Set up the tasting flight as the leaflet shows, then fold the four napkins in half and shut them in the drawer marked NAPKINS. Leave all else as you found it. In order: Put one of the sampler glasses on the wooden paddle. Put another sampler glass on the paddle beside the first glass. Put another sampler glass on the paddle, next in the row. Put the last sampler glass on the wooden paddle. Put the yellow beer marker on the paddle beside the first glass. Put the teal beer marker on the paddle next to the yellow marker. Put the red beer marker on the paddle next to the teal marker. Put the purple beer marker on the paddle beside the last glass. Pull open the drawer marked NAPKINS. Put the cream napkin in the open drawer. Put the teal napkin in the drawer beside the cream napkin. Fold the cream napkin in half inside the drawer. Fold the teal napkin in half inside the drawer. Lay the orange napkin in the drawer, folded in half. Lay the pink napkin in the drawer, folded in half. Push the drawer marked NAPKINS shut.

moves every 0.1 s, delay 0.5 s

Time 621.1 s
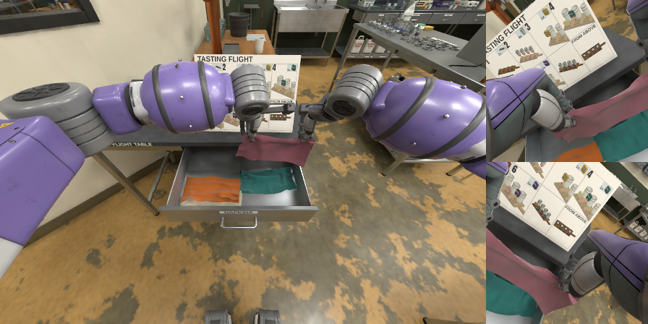C549 R551590350500600500500500600000t515534624i521547624m504545624r487547621e611549279 L510590351501600501500501400000t515464625i522450625m505452626r488453622e436541306 E500550

R500521486 L500521485
R501521487 L500522486
R500521486 L500521486e500510497
R500522486 L500521487e500509497
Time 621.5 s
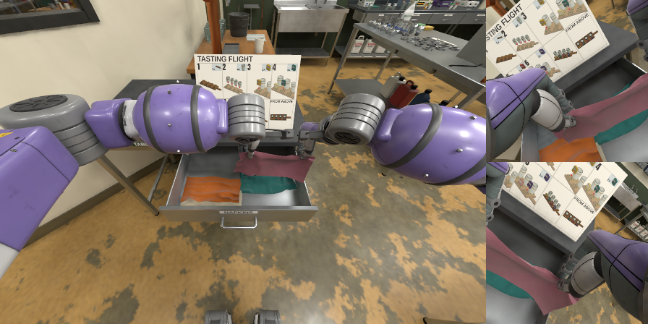C549 R550596340500600500500500600000t515534624i521547624m504545624r487547621e614551275 L509595340500600500500500400000t515464625i522450625m505452626r488453622e434544305 E500550

R500519488 L500519489e500510497
R500518490 L500519490e501511497
R500516492 L500516491
R500515493 L500515492
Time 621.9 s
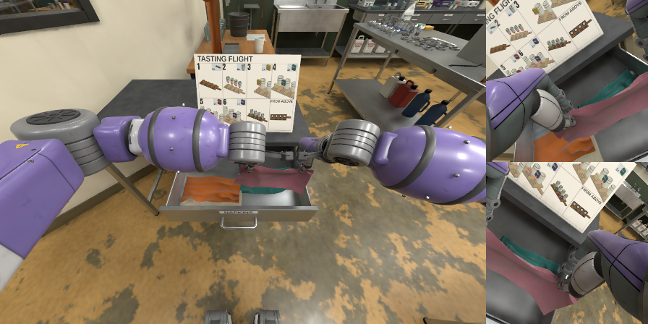C549 R549605333500600500499500600000t515534624i521547624m504545624r487547621e616554270 L509605333500600500501500400000t515464625i522450625m505452626r488453622e433551303 E500550

R500514493 L500514493
R500511494 L500512495
R500508496 L500509496
R500505498
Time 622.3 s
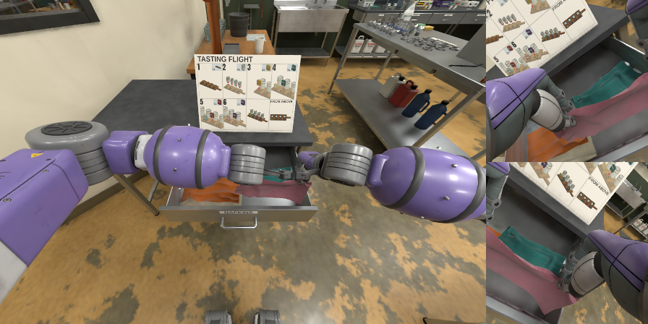C549 R549613329500600500499500600000t515534624i521547624m504545624r487547621e616556268 L509613329500600500501500400000t515464625i522450625m505452626r488453622e434555302 E500550

hold
hold
L500500500
hold
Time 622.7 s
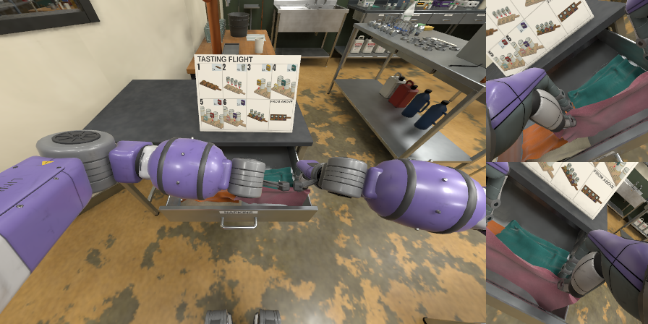C549 R549619326500600500499500600000t515534624i521547624m504545624r487547621e616559267 L509619326500600500501500400000t515464625i522450625m505452626r488453622e434558301 E500550

hold
hold
hold
R500502498 L500502499
